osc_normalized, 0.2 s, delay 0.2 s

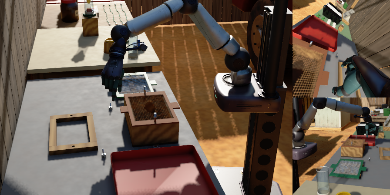R 580 321 168, 3 2 -100, 16 99 2, 47, tips 15 4 125, 15 89 126, 6 43 75, -10 40 66, -22 39 59. Base. Camera 399 1802 870, 4 -90 -44, -100 -4 0

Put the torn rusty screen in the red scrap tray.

[-0.036, -0.009, -0.123, -0.003, 0.007, 0.115, 0.02, 0.000, 0.000, 0.000, 0.000, 0.000, 0.000, 0.000, 0.000, 0.000, 0.000, 0.000, 0.000, 0.000, 0.000, 0.000, 0.000, 0.000, 0.000]
